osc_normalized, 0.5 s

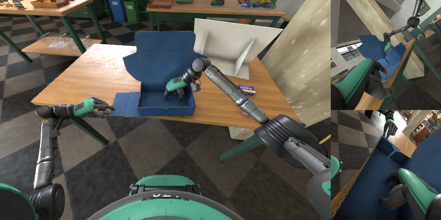R 529 -45 819, 0 -4 -100, 14 99 -4, 28, tips 15 17 124, 15 77 125, 6 43 74, -10 40 66, -22 39 60. L 452 281 806, 24 -62 -74, -27 69 -67, 28, tips 15 -17 124, 15 -77 125, 6 -44 75, -10 -40 66, -22 -39 60. Base. Head 0 46. Camera 140 -1 1263, 58 0 -81, 0 -100 0

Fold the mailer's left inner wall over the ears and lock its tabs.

[0.000, 0.000, 0.000, 0.000, 0.000, 0.000, 0.28, 0.000, 0.000, 0.000, 0.000, 0.000, 0.000, 0.000, 0.000, 0.000, 0.000, 0.000, 0.000, 0.000, 0.000, 0.000, 0.014, -0.185, 0.011, 0.000, 0.000, 0.000, 0.41, 0.000, 0.000, 0.000, 0.000, 0.000, 0.000, 0.000, 0.000, 0.000, 0.000, 0.000, 0.000, 0.000, 0.000, 0.000, 0.000, 0.000, 0.000, 0.000, 0.000]
